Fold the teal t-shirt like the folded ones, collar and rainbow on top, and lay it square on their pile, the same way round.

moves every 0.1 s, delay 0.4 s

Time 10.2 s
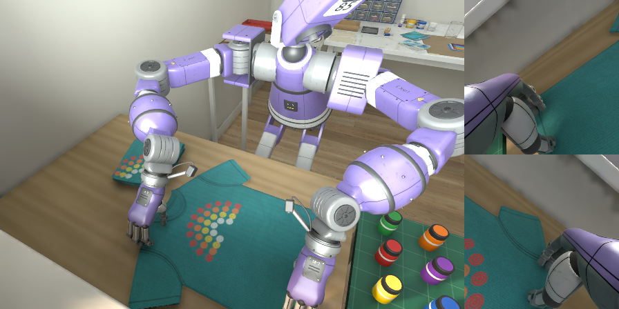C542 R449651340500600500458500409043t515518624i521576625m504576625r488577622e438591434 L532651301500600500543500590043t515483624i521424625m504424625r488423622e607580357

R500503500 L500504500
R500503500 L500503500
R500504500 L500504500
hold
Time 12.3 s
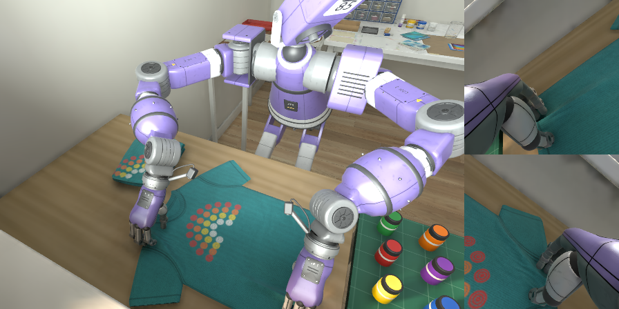C542 R450652340500600500458500409031t515521625i521568625m504568625r488567622e438593434 L532652301500600500543500590028t515476625i521433626m504433625r488433622e607581357

R500505500t500507500i500495500m500494500r500495500 L500504499t500493499i500506499m500505500r500505500
Rt500507500i500494500m500494500r500494500 Lt500493500i500506500m500505500r500505500
Rt501508499i500494500m500495500r500494500 L500504500m500505500r500505500
R499504500t501509499i500494500m500494500r500494500 Lt500495500i500505500m500505500r500505500
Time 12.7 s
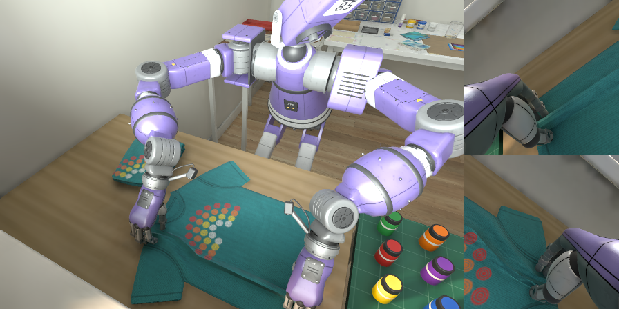C542 R449652340500600500458500409023t515526625i521563626m504563626r488561622e438593434 L532652301500600500543500590018t515472625i521439626m504438625r488439622e607581357

Rt501508499i500493499m500494499r500494500 L501505500t501492499i500506499m500505500r500506500
Rt500506499i500493499m500494499r500494500 Lt501492499i500506499m500505500r500506500
R500505501i500493499m500494500r500495499 Lt501497499i500506499m500505500r500506500
Rt500502500i500493499 Li500506499m500506500
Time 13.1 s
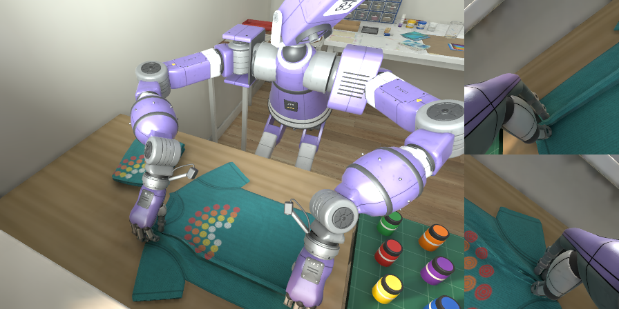C542 R450652340500600500458500409008t515533625i521556626m504556626r488554622e438593434 L532652301500600500543500590006t514466625i521445626m504445625r488446622e607581357

Rt500504499i500497499m500498499 Lt501489497i499505498m500502498
Rt501518495i499490496m500495497r500499500 L501504500t502476492i499511495m500504497
Rt503531488i498484493m501492495 Lt504464484i498516492m501507495
Rt505539482i497479490m501489494 Lt505461481i498519490m501509495
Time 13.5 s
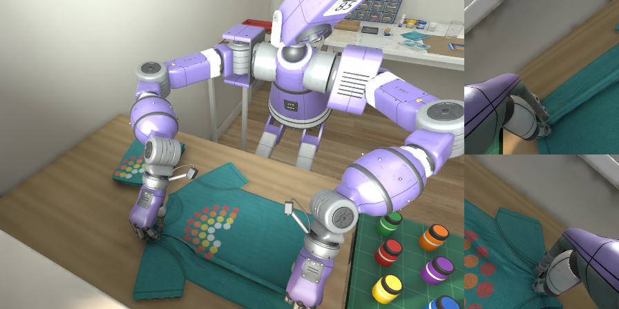C542 R450652340500600499458499409003t515534625i521553626m504551626r487548622e438593434 L532652301500600500543500590001t515465625i521448626m504449626r487452622e607581357

R499505500m501488494 L500505499
hold
hold
hold
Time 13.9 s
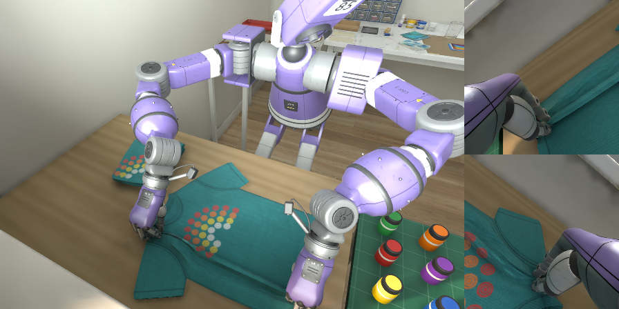C542 R450652340500600499458500409001t515534625i520550625m504551626r487548622e438593434 L532652301500600500543500590000t514462625i522449626m505450625r488453622e607581357

Rt505539481i497478489
hold
R499504500
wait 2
R499505500
hold
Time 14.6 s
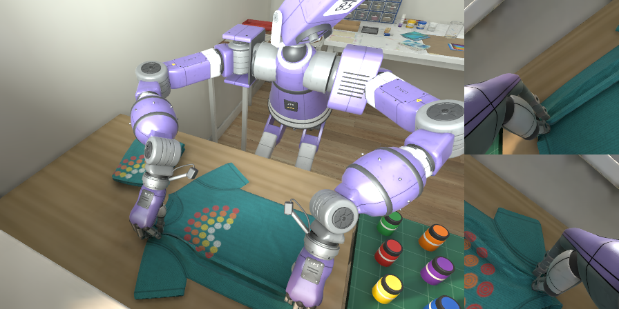C542 R450652340500600499458500409001t515535625i521551626m502551626r487547622e438593434 L532653301500600500543500590000t514461625i521449626m504450625r488453622e607581357

hold
hold
hold
hold
hold
hold
R499504501
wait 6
R499502501 L502502500
R499498502 L502499501500499499500
R499495503 L502495502
R500492503 L502492502
R501490503 L503490503501500500500
R501489504 L503490503
R501489505501501500500 L503489504
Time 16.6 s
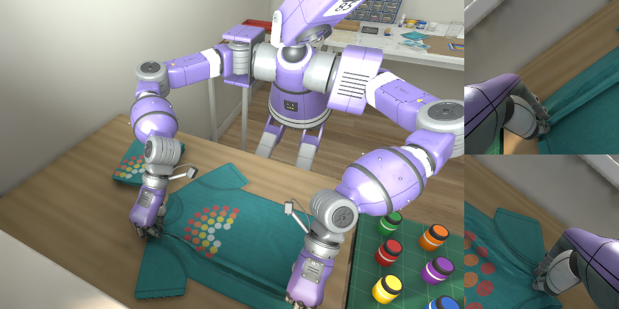C542 R449651341500600500458500409001t515535625i521551626m502551626r487547622e438592435 L533652302500600500542500591000t514461625i521448626m504450625r488453622e607580357

R502489506 L503488505
R503488507 L504488506
R503488508 L505488508
R504488509 L505487509
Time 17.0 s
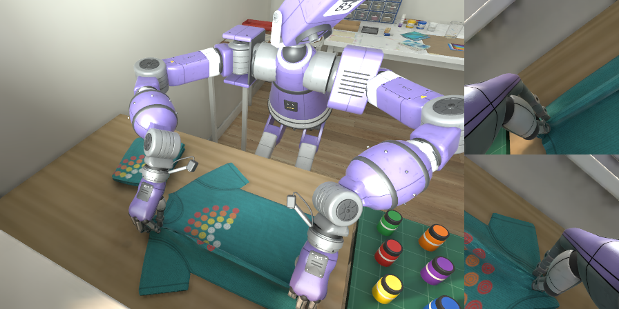C542 R450647342500600500458500409001t515535625i521551626m502551626r487547622e437590436 L534648303500600501542499591000t514461625i521449626m504450625r488453622e609579358

R504487510 L504487510
R505487511 L505487510
R506487511 L505487511
R506487511 L505487512
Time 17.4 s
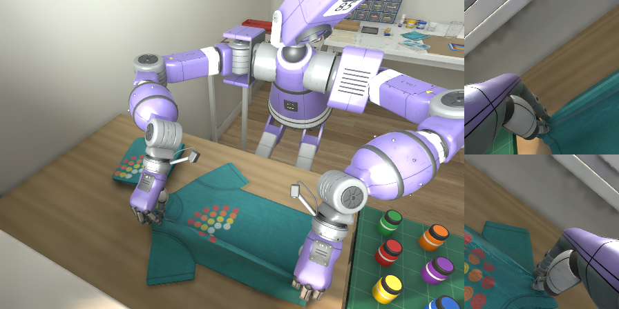C542 R451642345500600500457500410001t515535625i521551626m502551626r487547622e436588438 L535642306500600500542499591000t514461625i521449626m504450625r488453622e612576359

R506487512 L505487513
R506487512 L505487512
R506486512 L506486512
R506486512 L506486512
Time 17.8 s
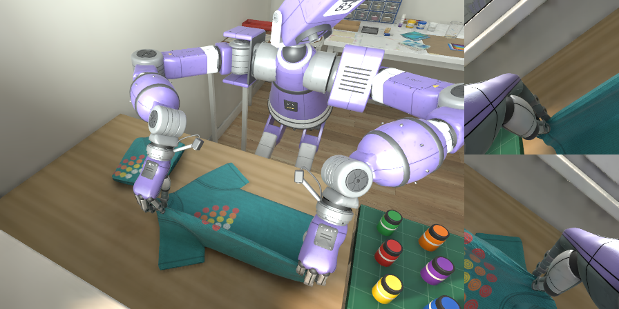C542 R454636351500600500457500410001t515535625i521551626m502551626r487547622e434585443 L538636311500600500542500591000t514461625i521449626m504450625r488453622e617572361

R506487512 L506486512
R505487511 L505487512
R506487511 L505487511
R505487511 L505487511e508499504
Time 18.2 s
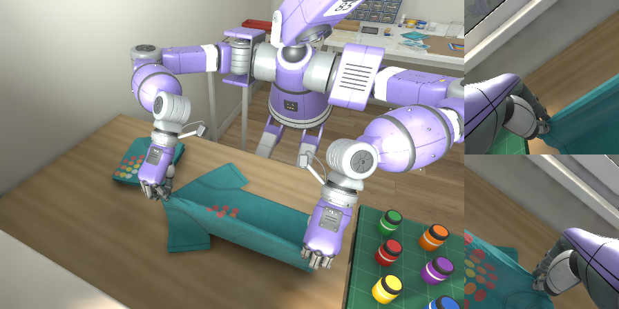C542 R456631355500600500457500410001t515535625i521551626m502551626r487547622e433583445 L540631316500600500542499591000t514461625i521449626m504450625r488453622e620570363

R505487511 L505487511
R506487511 L505488511
R505488511e499491508 L505488510
R504489510 L505489510
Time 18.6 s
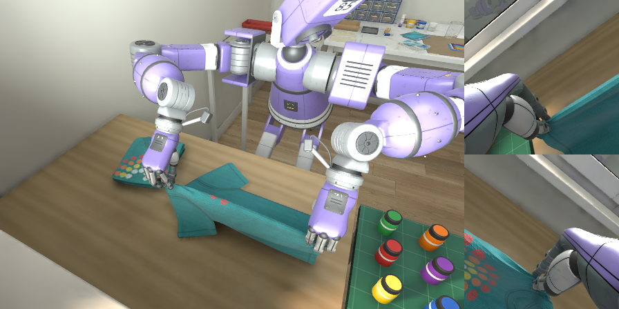C542 R459625360500600500457500410001t515535625i521551626m502551626r487547622e432581448 L542625321500600500542500591000t514461625i521449626m504450625r488453622e624568365

R505489510 L505489510
R505490509 L505489510
R504490509 L504490509
R504491509 L504491508
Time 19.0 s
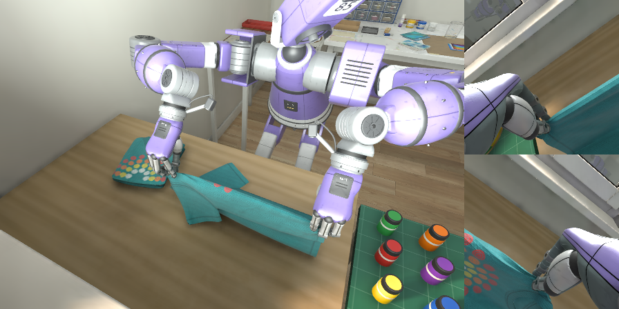C542 R461619365500600500457500410001t515535625i521551626m502551626r487547622e432578452 L544619326500600501542499591000t514461625i521449626m504450625r488453622e628567368

R504492508 L504492508
R504492507 L504492508
R503492507 L503493507
R502494506 L502494505
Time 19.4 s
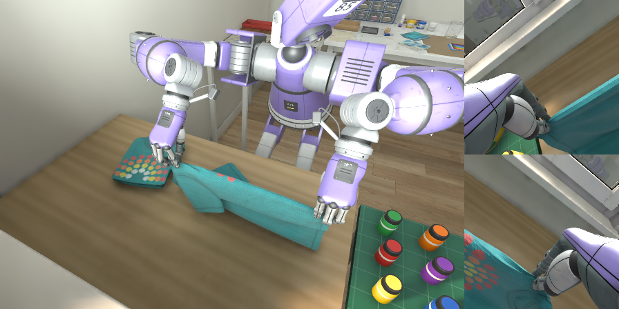C542 R463615369500600500457500410001t515535625i521551626m502551626r487547622e431576454 L546615330500600500542499591000t514461625i521449626m504450625r488453622e630565370

R502495504 L502495504
L502497503
R501499501
hold
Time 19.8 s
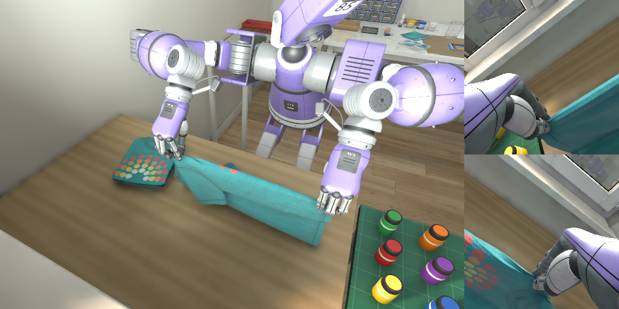C542 R464611373500600500457500410001t515535625i521551626m502551626r487547622e431574456 L548611334500600500542499591000t514461625i521449626m504450625r488453622e632564371

hold
hold
hold
hold
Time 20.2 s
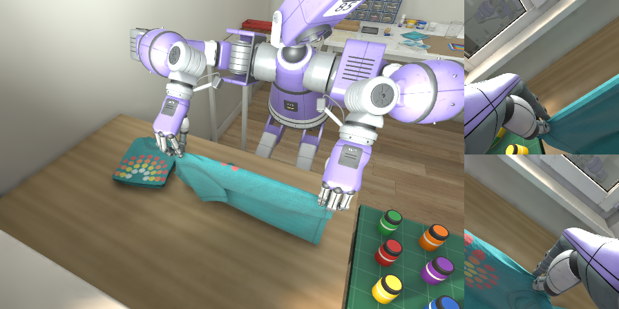C542 R465611373500600501457501410001t515535625i521551626m502551626r487547622e431574456 L548611334500600501542499591000t514461625i521449626m504450625r488453622e633564372

hold
hold
hold
hold
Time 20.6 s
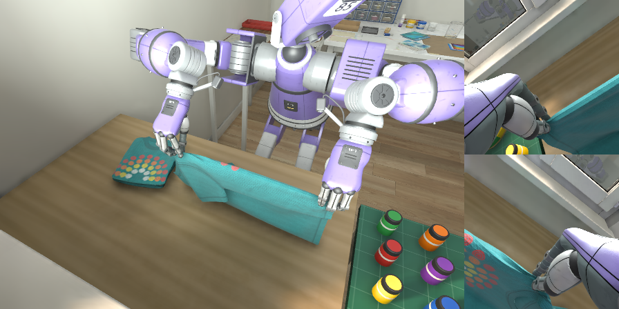C542 R465611373500600501457501410001t515535625i521551626m502551626r487547622e431574456 L548611334500600501542499591000t514461625i521449626m504450625r488453622e633564372

R499502498 L499502498
R498504496 L498504496
R497506495 L497506494
R497506494501499500500 L497506494
R497507494 L497506494501500499500
R496508493 L497507493
R496508492500500499500 L497508492
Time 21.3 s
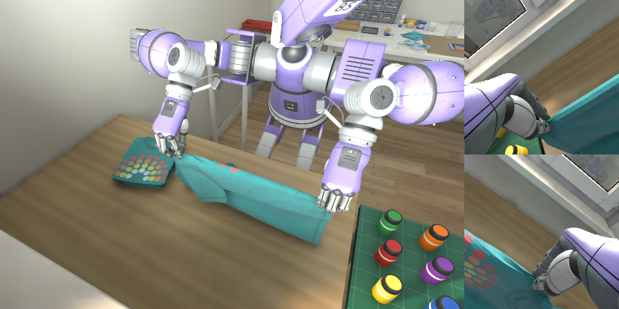C542 R464612372500600501457501410001t515535625i521551626m502551626r487547622e431574456 L548612333500600501542499591000t514461625i521449626m504450625r488453622e632564371

R496508492501500499500 L496509492
R496509492 L496509491501500500500
R495510492501500500500 L496510491
R495510491 L496510491501500499500
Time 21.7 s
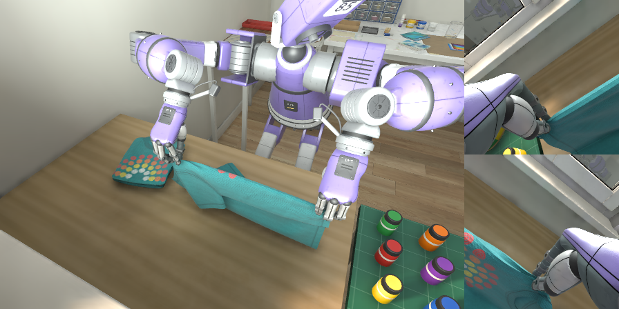C542 R463614370500600502458501409001t515535625i521551626m502551626r487547622e431575454 L546614331501600502542498591000t514461625i521449626m504450625r488453622e630564370

R495510490501500499500 L496510490501500499500
R495511490501500499500 L495511490
R495512490502500499500 L495512490502500500500
R495512490 L495511490502500499500
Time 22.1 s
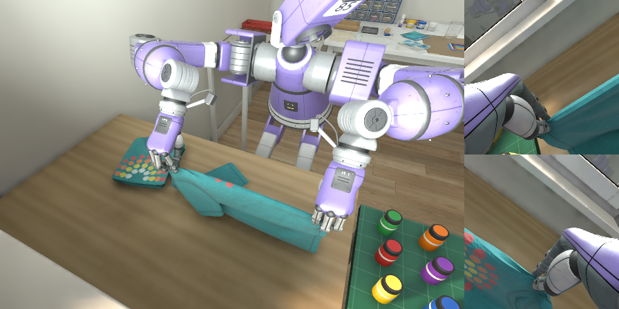C542 R461618366501600503458503409001t515535625i521551626m502551626r487547622e432577452 L545618327502600503542497591000t514461625i521449626m504450625r488453622e628565368

R495511490501500499500 L496512489502500499500e490507493
R495512490502500499500 L495512489
R495513489 L495513489501500499500
R495513489502500499500 L496513489502500499500
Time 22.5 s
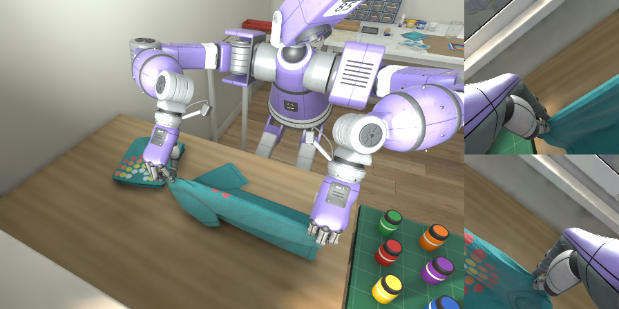C542 R459623362502600505458506410001t515535625i521551626m502551626r487547622e432579449 L543623323503600505542494590000t514461625i521448626m504450625r488453622e624566366

R495512490502500499500 L495512490502500499500
R495512490502500499500 L495512490502500499500
R495512490502500499500 L495512490502500499500
R495512489502500499500 L495513489502500499500
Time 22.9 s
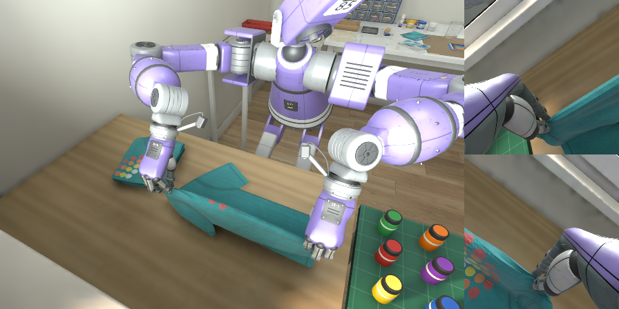C542 R457629357504600508458509410001t515535625i521551626m502551626r487547622e434582444 L540629318505600508542491590000t514461625i521448626m504450625r488453622e618569363

R495512489502500499500 L495512489502500499500
R495512490502500499500 L496512490502500499500
R495512490502500499500 L496511490502500499500
R495511490502500499500 L495511490502500499500
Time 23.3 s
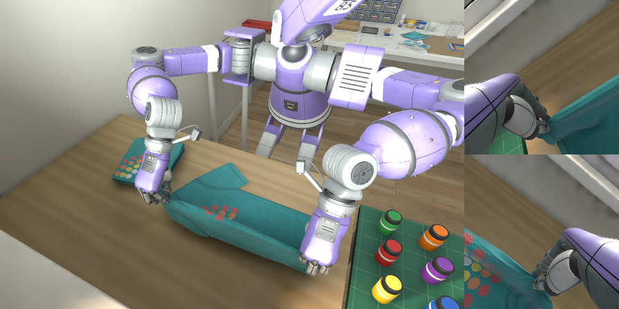C542 R455634353506599511458513410000t515535625i521551626m502551626r487547622e435583441 L539634314506599511542487590000t514460625i521448626m504450625r488453622e615570361

R495511490502500499500 L495511490502500499500
R495511491502500499500 L496511490503500499500
R496510491502500499500 L496510491502500499500
R496509491502500499500 L496509491502500499500
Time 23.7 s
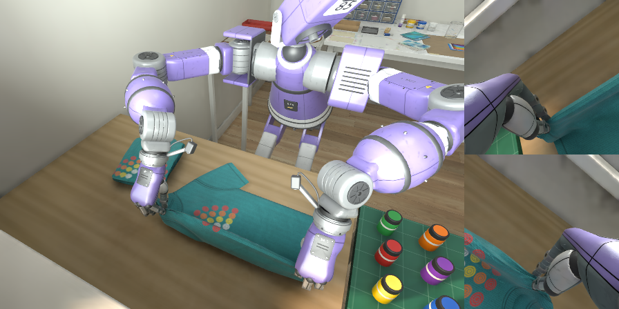C542 R453639349507599515459517411000t515535625i521551626m502551626r487547622e437586436 L537639309507599515542483589000t514460625i521448626m504450625r488453622e609573359

R496508491502500499500 L495508491502500499500
R496508491502500499500 L496508491502500499500
R496507491502500500500 L496507492501500499500
R496507492502500500500 L496507492501500499500e491517497
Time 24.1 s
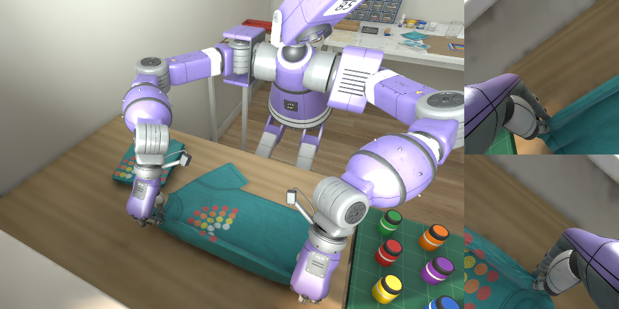C542 R451644344509598519459521411000t515535625i521551626m502551626r487547622e441588430 L535644305509598519541479589000t514460625i521448626m504450625r488453622e602577357

R496506493 L496506492501500499500e493524497
R496505493501500499500 L497505493e496528498
R497504493 L499503495501499500500e498528499
R498503496501500500500 Le500518500
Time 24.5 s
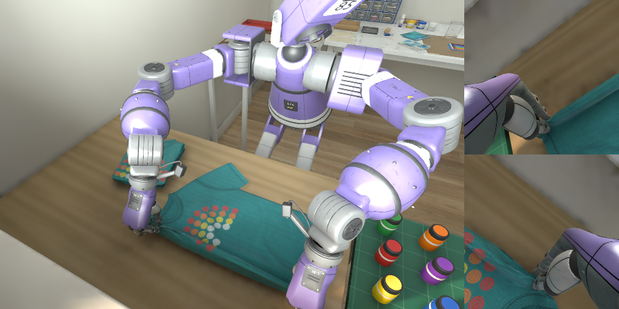C542 R449647341510597522459524412000t515535625i521551626m502551626r487547622e443590427 L533647302510597522541476588000t514460625i521448626m504450625r488453622e598579356

L501501499
hold
L500500500
hold
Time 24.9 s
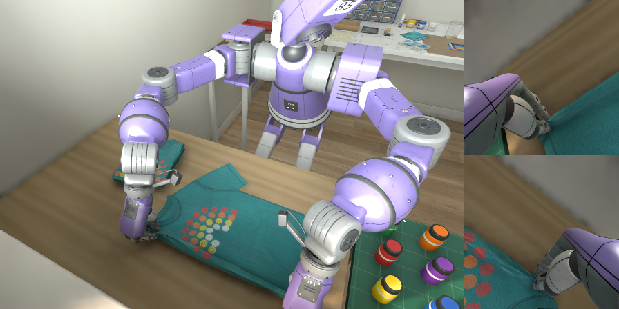C542 R448650337511597524460526412000t515535625i521551626m502551626r487547622e447591422 L532649299511596524540474588000t514460625i521448626m504450625r488453622e596592355

hold
R500500500499500500500t504533485i498482492m503492495r500503500 L500500499t504469485i498517492m500507496r500497500
R499500500498501501500t502514494i499498498m502504498r499511501 L499501499499501500500t502489495i499500499m500494500r499489501
R499500499498501501500t500491499i500518500m500520501r499522502 L499501499498501501500t501514500i500484501m500482501r499479501
R499500498497500502500t500481499i500523500m501522500r500522500 L499501498497500501500t501524500i500474500m500477501r500477500
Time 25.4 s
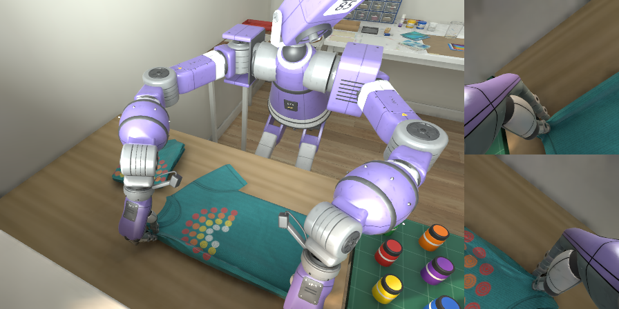C542 R448650337511596524460526412000t515535625i521551626m502551626r487547622e447591422 L532649298511597524540474588000t514460625i521448626m504450625r488453622e596592355

R499500498496500502500t500477500i500521499m501517499 L499501497497500502500t501527501i500478499m500482500r501485499e503495500
R499500498496500501500t500486500i500513499m501510499r501509499 L498500497497500502500t500514500i500488499m500489500r501491499e504494501
R499500498497500501500t500496500i500504499r501506499 L498499497496500502500t500503500i500498499r500494499e504497500
R499500498497500502500i500501500m500502500e498496502 L498500497496500502500m500498500
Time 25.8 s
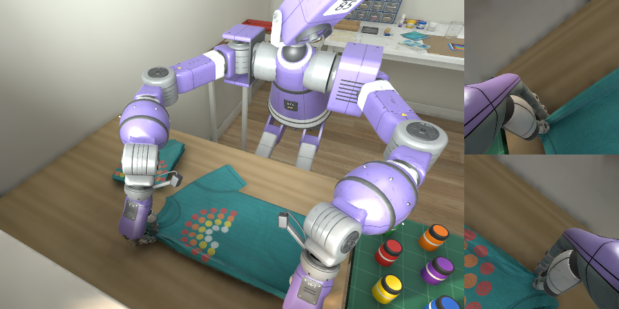C542 R447650337510597521458524412011t515535624i521560626m503562626r486562623e446591423 L532650298510597522541476588009t515464624i521440626m504439625r487438623e596592355

R499499497496500502500r500502500 L499500497496500502500
R499499497496500502500 L499500498497500502500r500499500
R499501497497500502500 L498501497497500501500
R498500497497500501500 L498500497497500501500
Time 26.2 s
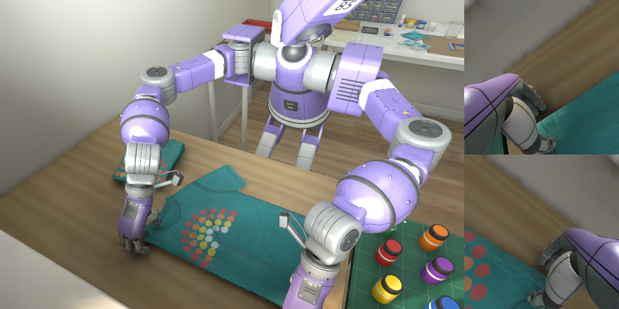C542 R447650336508598516458518411045t515517624i521576625m504576625r488575622e445591425 L531650296508598516542482589044t515483624i521423625m504424626r487425621e598590355

R499500498497500501500 L499500497496500502500
R499500498497500501500 L500499498497500502500
R499500498498500501500 L499500498498500501500
R499500498498500501500 L499500498498500501500
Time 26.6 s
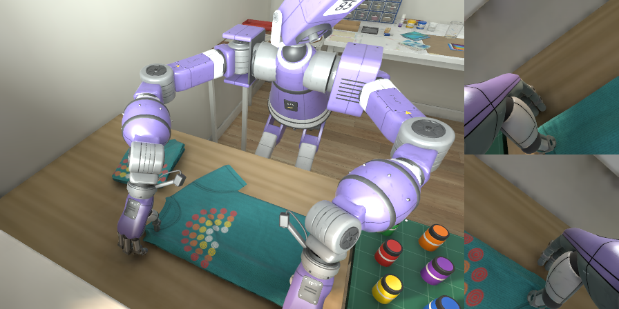C542 R446650334505599511457512410044t515517624i521576625m504576625r488577622e444591426 L530650295506599511542487590044t515483625i521424625m504424625r487423621e599590355

hold
hold
hold
R500495501 L499495501499500500500
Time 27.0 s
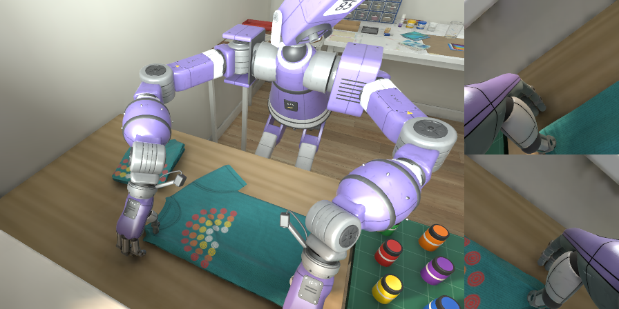C542 R446650333503600507457508410044t515517624i521576625m504576625r488577622e444591426 L530650294503600507542492590044t515483625i521424625m504424625r487423621e600591355

R500491502499500501500 L500491502
R500488503 L501488503498500501500
R501488504498500501500 L501488504
R502489506 L501489506499500501500
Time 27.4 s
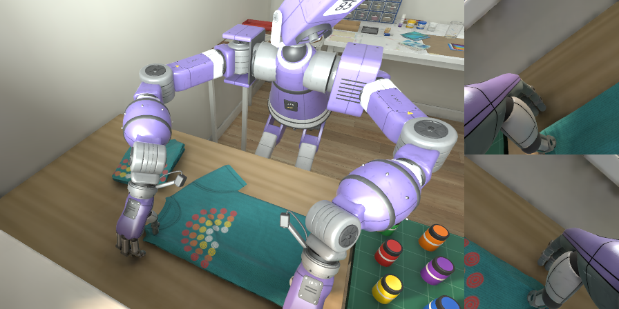C542 R446650333503600506457507410044t515517624i521576625m504576625r488577622e444591427 L530650294503600506542493590044t515483625i521424625m504424625r487423621e600591355

R502491508499500501500 L502491508499501501500
R504492510499500501500 L503492510498500501500
R505493512 L505492512
R507493515499500500500 L507493515499500500500
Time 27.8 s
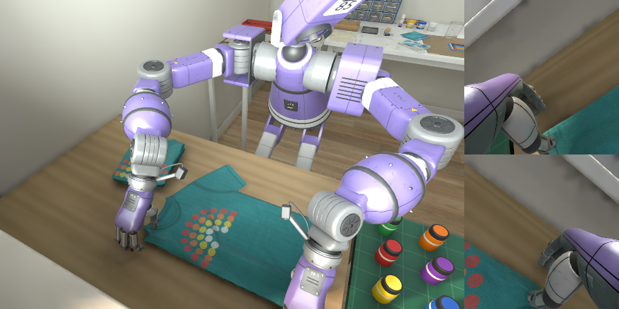C542 R446645334502600504457504410044t515517624i521576625m504576625r488577622e442589429 L530645295502600504542496590044t515483625i521424625m504424625r487423621e602588356

R509493519499500500500 L510494518
R511494521499500500500 L511494521499500501500e521501505
R511496522499500500500 L511495523
R512497523 L512497524
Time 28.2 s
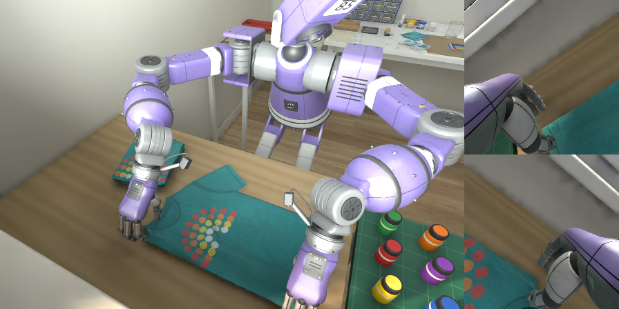C542 R448641340500600502457502410044t515517624i521576625m504576625r488577622e438587434 L532641301501600501542499591044t515483625i521424625m504424625r487423621e609586357

R512497523500500500500 L511497523
R511499523 L511500523
R511501523 L511501522
R511502524 L512502523
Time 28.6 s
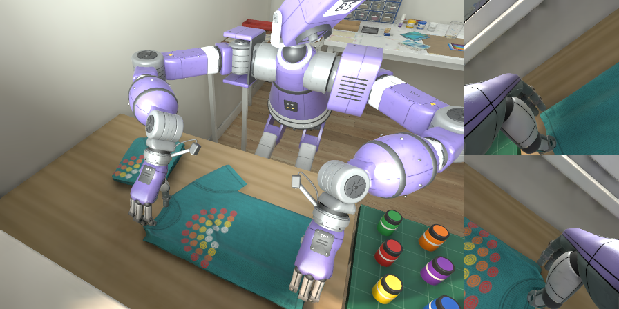C542 R452639348500600500457500410044t515517624i521576625m504576625r488577622e435586440 L536639309500600500542500591044t515483625i521424625m504424625r487423621e616586359

R511503524 L512503524
R511505523e496500513 L511505523
R511507521e497498511 L510506521
R509507519e498501509 L509507519
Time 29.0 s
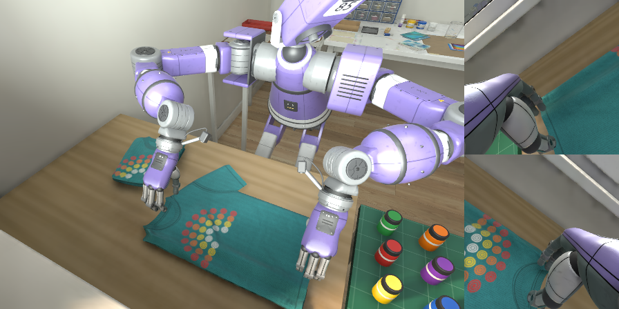C542 R457639359500600500457500410044t515517624i521576625m504576625r488577622e432586447 L541639319500600500542500591044t515483625i521424625m504424625r487423621e624585362

R507507515e498502508 L508508516
R506508512e498504506 L506509512e507507504
R504509508 L504509508
R503512506 L502511506
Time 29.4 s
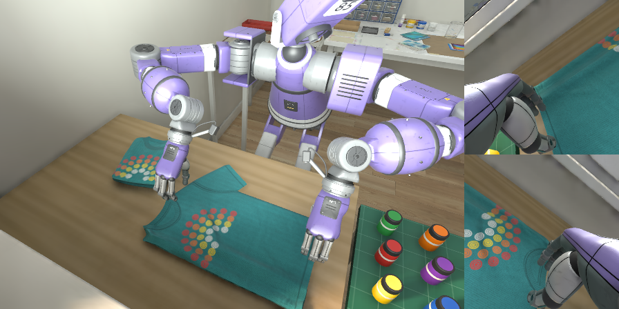C542 R462641368500600500457500410044t515517624i521576625m504576625r488577622e430586453 L546641329500600500542500591044t515483625i521424625m504424625r487423621e630585365

R502513504 L502513504e500498500
R501513503 L502513503e499498500
R501511502 L501510502e500501500
R501505501 L500506501
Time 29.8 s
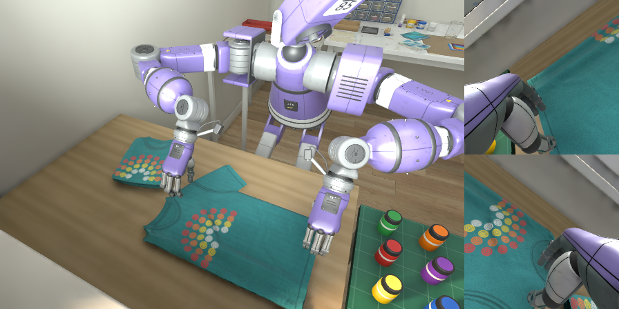C542 R464645373500600500457500410044t515517624i521576625m504576625r488577622e429588456 L548645334500600500542500591044t515483625i521424625m504424625r487423621e633588367

hold
R500500500
hold
hold
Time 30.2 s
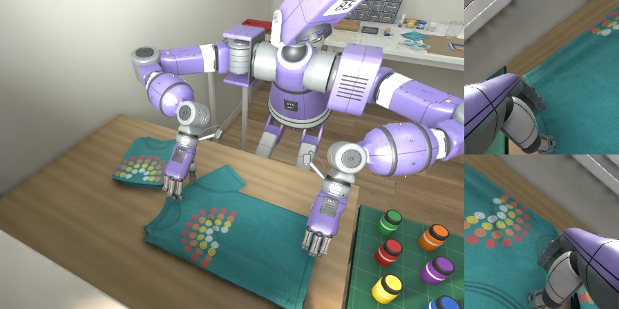C542 R465649374500600500457500410044t515517624i521576625m504576625r488577622e429590457 L548649335500600500542500591044t515483625i521424625m504424625r487423621e633587367

R500502500 L500502500
R500503500 L500503500
R500503500 L500504500
R500503500 L500503500
R500503500 L500503500
R500504500 L500503500
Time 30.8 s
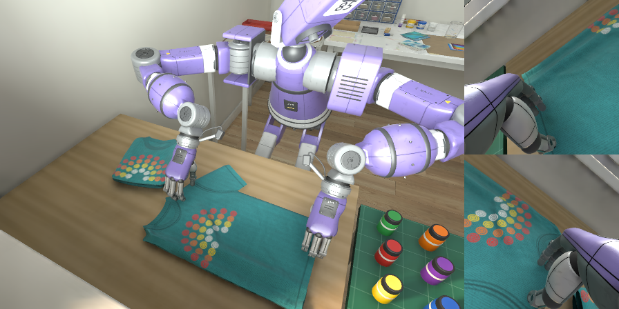C542 R465650375500600500457500410044t515517624i521576625m504576625r488577622e429590456 L548650335500600500542500591044t515483625i521424625m504424625r487423621e633588367

R500504500 L500503500
R500503500 L500503500
R500503500 L500503500
R500503500 L500504500
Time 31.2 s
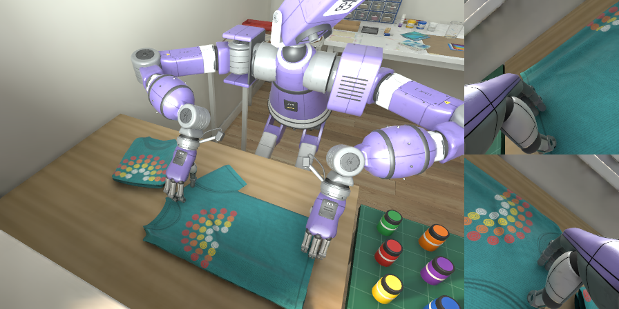C542 R465652374500600500457500410044t515517624i521576625m504576625r488577622e429591456 L548652335500600500542500591044t515483625i521424625m504424625r487423621e633588366

R500504500
hold
hold
Li500500501
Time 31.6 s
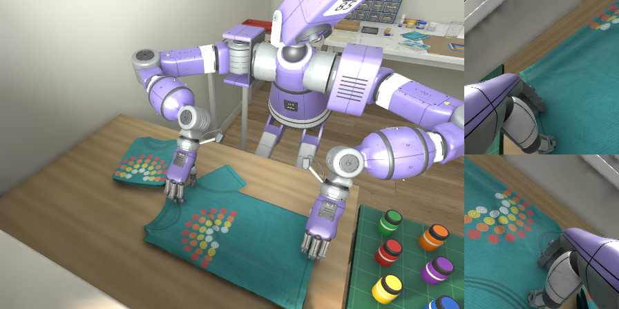C542 R465653374500600500457500410044t515517624i521576625m504576625r488577622e429592456 L548653335500600500542500591044t515483625i521424625m504424625r487423621e633589366

Rt500501501i500499501m500500501r500499500 Lt500498500m500501501r500501500
Rt500505500i500496500m500496500r500495500 Lt500495500i500505500m500505500r500505500
Ri500495500 Li500506500
Rt500506500i500494500m500495500r500495500 Lt500495500i500506500m500505500r500505500
Rt500505500i500495500m500495500r500495500 Lt500495500i500506500m500505500r500505500
Ri500495500r500495500 Lt500495500i500506500m500505500
Rt500505500i500494500m500495500r500495500 Lt500495500i500506500m500505500r500504500
Rt500505500i500494500m500495500r500495500 Lt500494500i500506500m500505500r500504500
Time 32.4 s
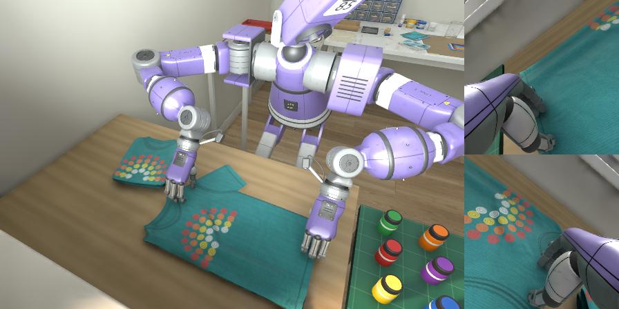C542 R465653374500600500457500410039t515519624i521573625m504573625r488572622e429592456 L548653335500600500542500591037t515480625i521428626m504428625r487428621e633589366

Rt500506500i500494500m500495500r500495500 Lt500494499i500507499m500505500r500504500
R500503501t500506500i500494500m500495500r500495500 Lt500494499i500507499m500505500r500504500
Rt500506500i500494500m500495500r500495500 Lt500494500i500506500m500505500r500504500
R499504500t500506499i500493499m500495500r500494500 Lt500496500i500504500m500504500r500504500
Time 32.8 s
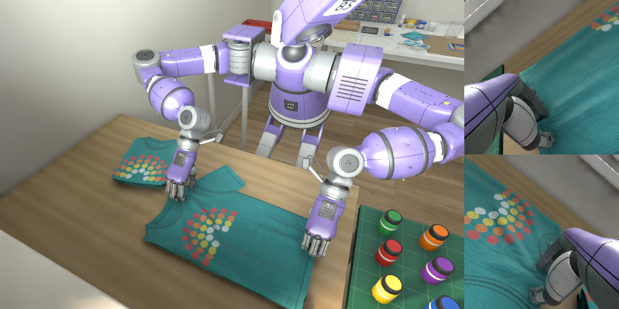C542 R465652374500600500457500410030t515523625i521568626m504567625r488566622e429592456 L548652335500600500543500591027t515476625i521434626m504434625r487433621e633589366

Rt500506499i500493499m500495500r500494500 Lt500496500i500505500m500504500r500505500
Rt500506500i500494500m500495500r500494500 Lt500495500i500506500m500505500r500505500
R500503501i500495500m500495500r500494500 Lt500495500r500505500
Rt500505500i500495500m500495500r500494500 Lt500494500i500506500m500505500r500505500
